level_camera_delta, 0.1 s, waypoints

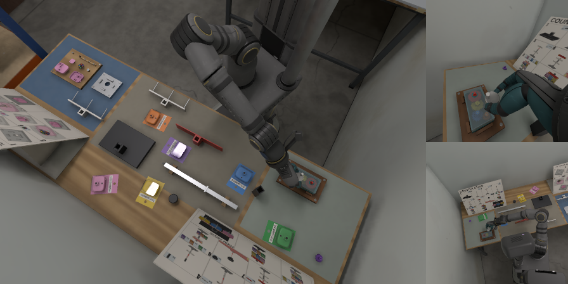R 251 744 135, 55 83 12, 16 3 -99, 14, tips 13 20 104, 12 57 105, 5 38 53. Base. Camera 1640, -2 95 32, 100 2 0

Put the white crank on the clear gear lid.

R561533490501486500486t501514497i502487497m500499501 B499500500
